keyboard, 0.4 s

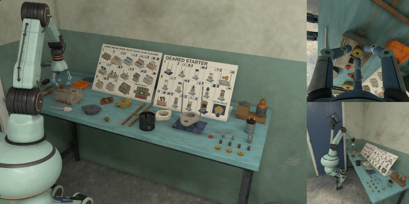R -526 687 1621, 0 100 -1, 51 1 86, 36, tips 0 -26 146, 23 13 147, -23 13 146. Base. Camera 783, 1 44 90, 100 -1 0

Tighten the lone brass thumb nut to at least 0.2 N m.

> q49 x1
